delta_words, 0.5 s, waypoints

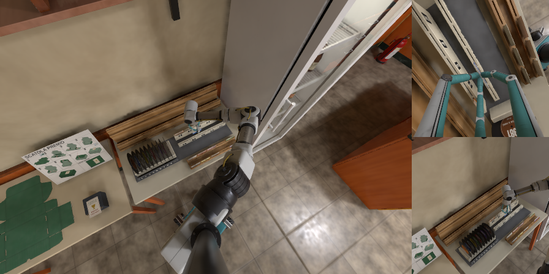R -74 1128 594, 7 100 -1, -51 3 -86, 0, tips 0 -6 198, 6 3 200, -4 2 199. Base. Head -49 64. Camera 1269, 0 90 43, 100 0 0

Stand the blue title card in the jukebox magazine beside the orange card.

R left 50 down 26 away 16 tipaway 0 open 1t500509497i485492494m512494494 B500500500 E501500
